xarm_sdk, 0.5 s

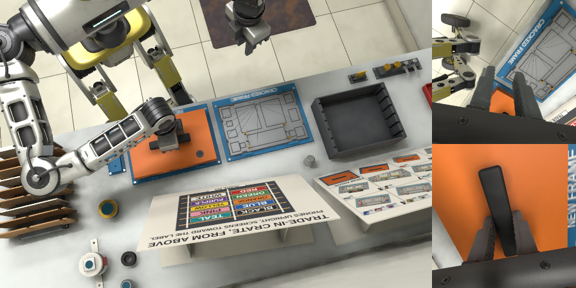R 352 -28 30, 0 0 -100, -92 38 0, 23. L 310 255 201, 0 0 -100, 100 -1 0, 25. Base. Camera 685 -84 989, -25 15 -96, 58 81 -2
right.set_servo_cartesian([352.1, -28.4, 30.3, 179.9, 0.0, -112.5])
right.set_gripper_position(180)
left.set_servo_cartesian([310.4, 255.5, 200.6, -179.8, -0.1, 89.7])
left.set_gripper_position(193)
base.move(0.0, 0.0, 0.0)

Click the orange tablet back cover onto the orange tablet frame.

right.set_servo_cartesian([352.6, -29.3, 30.1, 179.9, 0.0, -112.5])
right.set_gripper_position(405)
left.set_servo_cartesian([310.6, 255.5, 200.4, -179.8, -0.2, 89.7])
